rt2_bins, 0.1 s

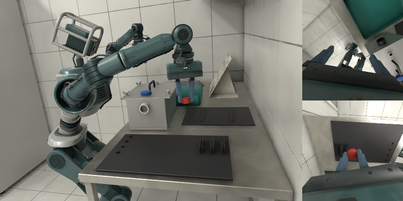R 516 -470 245, 0 0 -100, -100 -2 0, 28. L 327 329 302, 0 0 -100, 49 -87 0, 110. Base. Camera 430 -1223 464, -4 96 -27, 99 1 -10

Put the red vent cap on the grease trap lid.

0 125 148 134 128 128 137 255 128 128 128 128 128 128 0 128 128 128
